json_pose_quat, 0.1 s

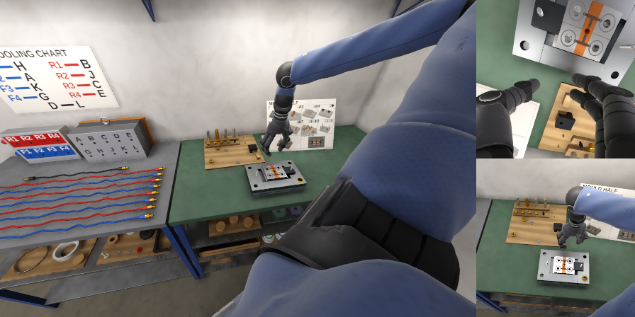R 461 -653 110, 0 3 -100, 34 94 2, 52, tips 0 -38 176, 15 36 178, -15 36 178. Base. Head -44 40. Camera 114 -68 609, 55 -52 -65, -69 -72 0
{"arm": {"position": [0.461, -0.653, 0.110], "rotation": [0.004, -0.172, -0.985, -0.012], "gripper": 0.052, "thumb": [0.000, -0.038, 0.176], "index": [0.015, 0.036, 0.178], "middle": [-0.015, 0.036, 0.178]}, "base": [0.000, 0.000, 0.000], "head": [-0.761, 0.699]}

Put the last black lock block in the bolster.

{"arm": {"position": [0.487, -0.656, 0.111], "rotation": [0.002, -0.311, -0.950, -0.007], "thumb": [0.000, -0.039, 0.176]}, "head": [-0.760, 0.699]}
